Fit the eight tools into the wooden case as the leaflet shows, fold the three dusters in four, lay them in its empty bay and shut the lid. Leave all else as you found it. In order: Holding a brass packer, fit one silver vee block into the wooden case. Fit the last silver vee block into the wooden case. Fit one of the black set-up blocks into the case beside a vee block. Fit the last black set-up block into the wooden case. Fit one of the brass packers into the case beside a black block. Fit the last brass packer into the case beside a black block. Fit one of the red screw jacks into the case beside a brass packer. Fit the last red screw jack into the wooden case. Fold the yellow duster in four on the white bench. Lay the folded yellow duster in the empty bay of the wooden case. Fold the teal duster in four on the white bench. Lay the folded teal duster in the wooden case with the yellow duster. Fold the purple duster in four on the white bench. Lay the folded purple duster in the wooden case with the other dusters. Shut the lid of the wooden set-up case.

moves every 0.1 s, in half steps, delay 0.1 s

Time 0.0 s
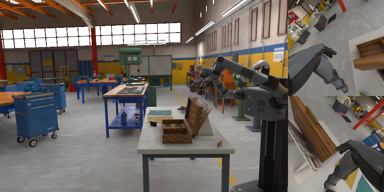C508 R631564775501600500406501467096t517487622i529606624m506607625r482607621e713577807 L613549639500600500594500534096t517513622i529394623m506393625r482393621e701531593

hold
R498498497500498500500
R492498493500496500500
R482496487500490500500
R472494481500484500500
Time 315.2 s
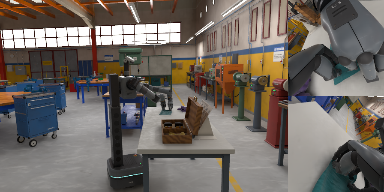C508 R560648951512599499518499598001t518542619i525560623m506560622r487540561e528590841 L581647943500600498498502600019t517470623i525435624m506435624r487460564e502570963

Rr500501498 Lt500501500i500498501m500497501
Rt500496502i500501501m500501501r500501500 Li500498501
Rt500494502i500503501m500503501r500500504 Lt500493499i500502500m500502500
Rt500492502i500505501m500505501r500498506 Lt501486497i500506498m500506498r500500497
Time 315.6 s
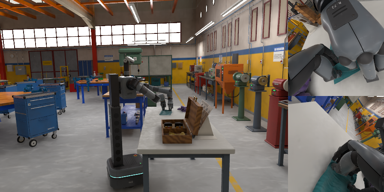C508 R560648951512599499518499598008t517536622i525561624m506561624r487541559e528590841 L581647943500600498497502600023t517472623i525433625m506433624r487460566e502570963

Rt500492501r500499506 Lt501484496i499508498m500508498
Rt500492500r500500505 Lt501490497m500505498r500500497
Rt500493500 Lt500499500i500501500m500501500r500500497
Lt500504502m500499501r500500497
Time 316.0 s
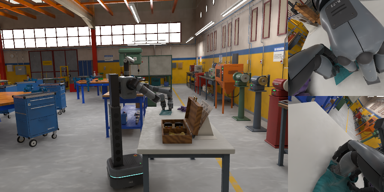C508 R560648951512599499519499598020t517529623i525565625m506566624r487540566e528590841 L581648943500600498498502600002t518458620i525440623m506440622r487460563e502570963

Rt500498501i500499500m500499500 Lt499505502i500498501
Rt500503500 Lt500505502m500499501
Rt501512497i500494498m500495498r500500497 Lt499506501i500498501m500498501r500500503
Rt502521494i499490497m500491496 Lt500507502i500497501m500497502r500500505
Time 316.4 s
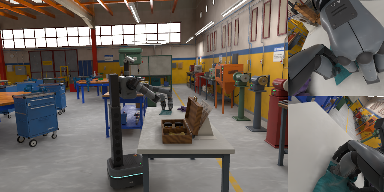C508 R560648951512599499519499598021t517527623i525565625m506565624r487540567e528590841 L581647943500600498498502600008t517463622i525439624m506439623r487460561e502570963

Rt502524492i499489497m500489496r500500497 Lt499506501m500497501r500500506
Rt499493503i500504502m500503502r500500502 Lt500504501i500497501m500497501
Rt499495502i500501501m500502502r500500501 Lt500500501i500499501m500499501
Rt500504499i500496499m500497500r500501499 Lt500496499i500501500m500501500
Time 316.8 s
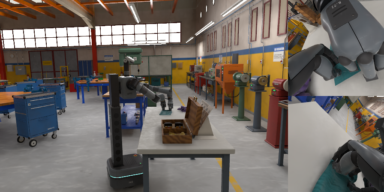C508 R560648951512599499519499598004t517539621i525560624m506560623r487540565e528590841 L581647943500600498498502600016t517469623i525437624m506437624r487460567e502570963

Rt501512496i499493498m500492498r500500497 Lt501489497i500504499m500504499r500500498
Rt501507498i500495499m500495499r500500497 Lt501484495i499507498m500507498r500500497
Rt501503500m500498500r500500497 Lt501489496
Rt501510497i499493498m500495498r500500497 Lt502487495i499507498m500507497r500500497
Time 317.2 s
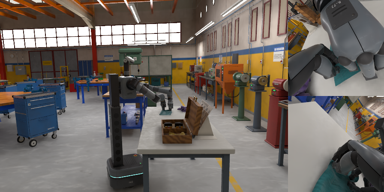C508 R560648951512599499519499598000t517540621i525558624m506556623r487541562e528590841 L581647943500600498498502600000t517458621i525441623m506442623r487460564e502570963

Rt502517493i499489496m500492496r500500497 Lt502484493i499509497m500508496r500500497
Rt502518492m500491496r500500497 Lr500500497
Ri499488496 Lt502483493r500500497
Rr500501498 Li499510497m500508497r500500497
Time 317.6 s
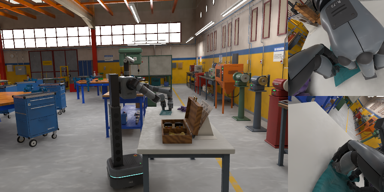C508 R560648951512599499519499598000t517542621i524558624m506555623r487541559e528590841 L581647943500600498498502600000t517458621i525441624m506443622r487460561e502570963

hold
Rt503518493m500491496r500501499 Li499511496r500499498
Rt503518492i499487495r500501499 Lt502482492i499511496m500509496r500499498
Rr500501499
Rt503519492m500490495 Lr500499499
hold
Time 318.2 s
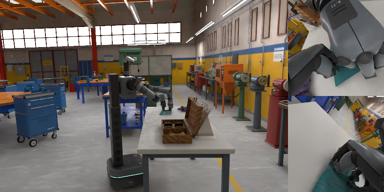C508 R560648951512599499518499598000t517542621i524558624m506554623r486543556e528590841 L581647943500600498498502600000t517458621i525441624m506444623r487459557e502570963

Lr500499499
Ri499486495 Lr500499499
R502500499 L500498500
R500496497 L500496497
R499490493t503520491 L499488496
R497482490 L499480493e497486515
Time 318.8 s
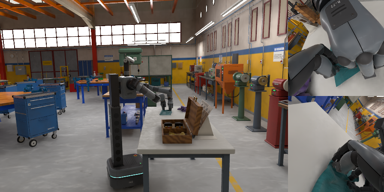C508 R560647950512599499519499598000t517542622i524558625m506554623r486543556e528590841 L581647943500600498498502600000t517458621i525441624m506444623r486457556e502570963

R497474490 L498474491
R497472490 L498474488
R497474490 L497476490
R497474490 L497474490
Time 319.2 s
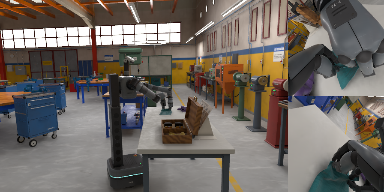C508 R559642948512599499518499598000t516542621i524558625m506554623r486543556e529589838 L581642941500600499498501600000t517458621i525441624m506444623r486457556e500567967

R498476488 L497474490
R497476490 L497476490
R498480491 L498480491
R499486493 L499486496
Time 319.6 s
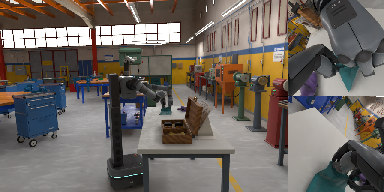C508 R559637945512599499519499598000t516542621i524558625m506554623r486543556e531588834 L580636938500600499498501600000t517458621i525441624m506444623r486457556e498565971

hold
R499498498 L500498500
hold
hold
R500502503 L500502500
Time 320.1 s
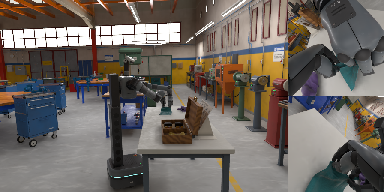C508 R559636945512599499519499598000t516542621i524558625m506554623r486543556e531588834 L580635938500600498498502600000t517458621i525441624m506444623r486457556e498565971

R501506507 L500506503
R501510514 L501512507
R502514519 L502516512
R503516520 L500518513
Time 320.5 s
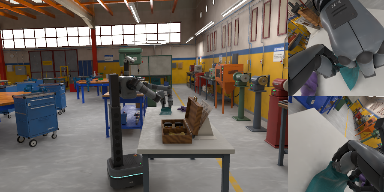C508 R559637947512599499519499598000t516542621i524558625m506554623r486543556e531588835 L580637939500600498498502600000t517458621i525441624m506444623r486457556e499565970

R503516520 L502520512
R501518517 L501520507
R501520514 L501518504
R502522509502500499500 L500518500
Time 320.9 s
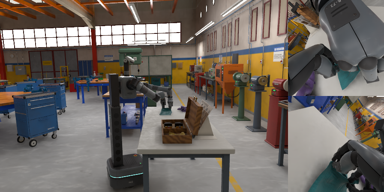C508 R560641951512599499519499598000t516542621i524557625m506554623r486543556e530588840 L581641942500600498498502600000t517458621i525441624m506444623r486457556e499567968

R499520506 L500516497
R500516503 L500512497i499511496
R500510503 L500506497
hold
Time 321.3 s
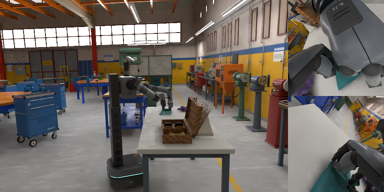C508 R560646952513599499519498598000t516542621i524557625m506553623r486543556e528589842 L581644941500600498498502600000t517458621i525442624m506444623r486457556e500569966

hold
L500500500i499511496
hold
Lt502482492
Lt501491496i500504498m500502498r500501502
Lt500510501i501492500m500490500r500501505
L501498502t499522502i502484500m500482501r500502509
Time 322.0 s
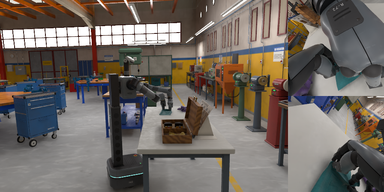C508 R560646952513599499519498598000t516542621i524557625m506553623r486543556e528589842 L581644941500600498498502600001t518458621i525441624m506442623r487458558e500569966

L501498504t499526503i502482501m500482502r500501508
L501500507t500517502i501489501m500489501
hold
L501498504t500501500r500500501
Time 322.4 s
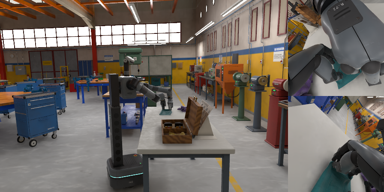C508 R560646952513599499518498598000t516542621i524557625m506553623r486543556e528589842 L581644942500600498497502600041t517482624i526424625m506425624r487459566e500569966

L501498504
L501498504
L499498506
L499498506
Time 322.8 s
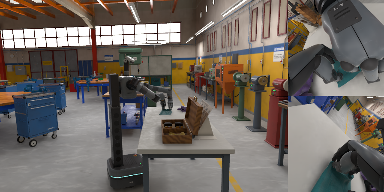C508 R560646952513599499518498598000t516542621i524557625m506553623r486543556e528589842 L581644943500600498498502600041t517482624i526424625m506424624r487459566e501569965

hold
L500500503
L501498504
L501498504
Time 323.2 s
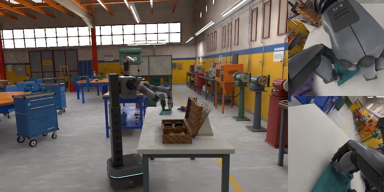C508 R560646952513599499519498598000t516542621i524557625m506553623r486543556e528589842 L581644944500600498498502600041t517482624i526424625m506424624r487459566e501569966

L501500504
L501504504
L500508503
L498512501
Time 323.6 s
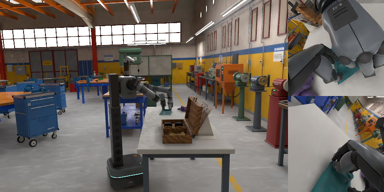C508 R560646952513599499519498598000t516542621i524557625m506553623r486543556e528589842 L581644945500600498497502600041t517482624i526424625m506424624r487459566e501569965

L500516500
L500514500
L500510500
hold
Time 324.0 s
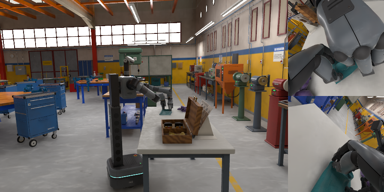C508 R560646952513599499519498598000t516542621i524557625m506553623r486543556e528589842 L581647945500600498497502600041t517482624i526424625m506424624r487459566e502570963

hold
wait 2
L500504500i500501500m500500501
L500506500
hold
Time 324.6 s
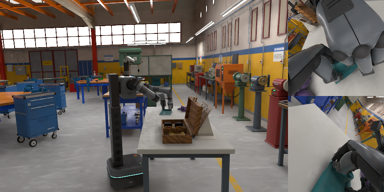C508 R560646952513599499519498598000t516542621i524557625m506553623r486543556e528589842 L581647945500600498498502600041t517482624i526424625m506424624r487459566e502570962

hold
L500506500m500501500
L499506498t501491499i500505499m500504499r500500499
L500506497t501481497i499509499m500508498r500500497
L500506497t502473493i499513497m500512496
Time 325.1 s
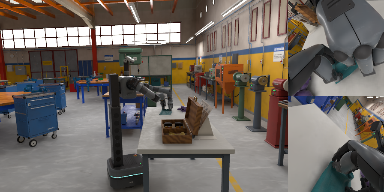C508 R560646952513599499518498598000t516542621i524557625m506553623r486543556e528589842 L581647945500600498498502600039t517481624i526426625m506426624r487459566e502570962

Lt502477493i499512497m500512497r500500497
L499504498t502485495i499510498m500510498r500500497
Lt501493498i499507499
L499500498i499506499m500505499r500500497
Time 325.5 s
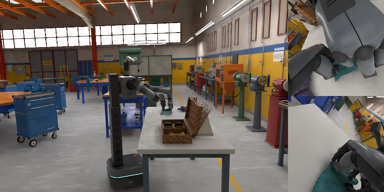C508 R560646952513599499519498598000t516542621i524557625m506553623r486543556e528589842 L581648944500600498498502600000t519456618i525439622m506439621r487459563e502570962

L500502497t500496499i500506499m500504499r500500497
L500502497t500497500m500504500
L499502496t500498500i500505499r500499497
L499502496t500495499i499506499m500505499
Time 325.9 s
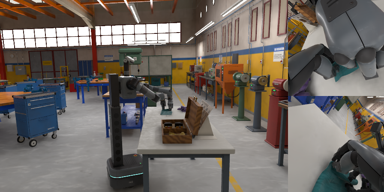C508 R560646952513599499519498598000t516542621i524557625m506553623r486543556e528589842 L581648944500600498497502600000t518457619i525440623m506441622r487459559e502570962

Lt501492497i499507498m500506498
L500502497t501489496i499508498m500507498r500499499
L501504494t501487495i499510497m500508497
Lt501486495
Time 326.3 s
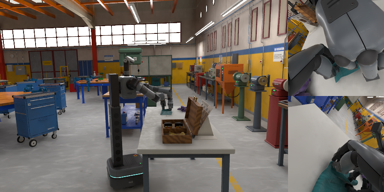C508 R560646952513599499518498598000t516542621i524557625m506553623r486543556e528589842 L581647943500600498497502600000t518458620i525441623m506443623r487458557e502570962

L499504496t502485494m500508496
L499504496i499511496
L499504496t502484494m500509496
hold
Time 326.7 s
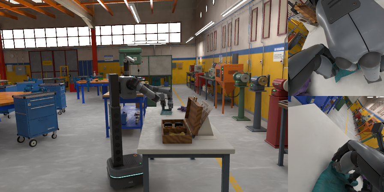C508 R560646952513599499518498598000t516542621i524557625m506553623r486543556e528589842 L581647943500600498497502600000t518458620i525441624m506443623r486458556e502570962

L500504497
Lt502484493i499512496
Li499513496m500510496
hold
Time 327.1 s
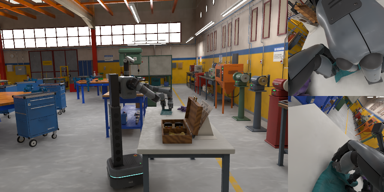C508 R560646952513599499518498598000t516542621i524557625m506553623r486543556e528589842 L581647942500600498497502600000t518457621i525441624m506443624r486458556e502570962

Lm500510495
Lt502482492i499513495m500510495
R502500499
R500498497 L499502496
R501494494e508494491 L499496496e499492508
R500488490 L498488494
R497484487 L499480493m500510495
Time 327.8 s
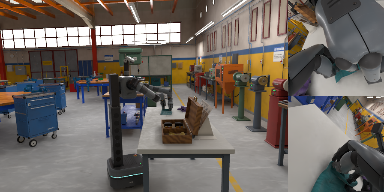C508 R560645951513599499519498598000t516542621i524557625m506553623r486543556e529589842 L581647942500600499498501600000t518458621i525442624m506444624r486458556e502570963

R496482485 L497476492
R498480484 L497474492
R496478485 L497474490m500510495
R498480484 L498474491
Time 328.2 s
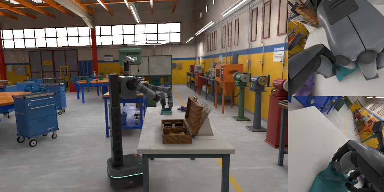C508 R559641948513599500519498598000t516542621i524557625m506553623r486543556e530588838 L581642940500600499498501600000t518458621i525442624m506444624r486458556e500568967

R498482484 L497474492
R497482487 L497476492
R497486490 L498484494
R498492494 L499490496
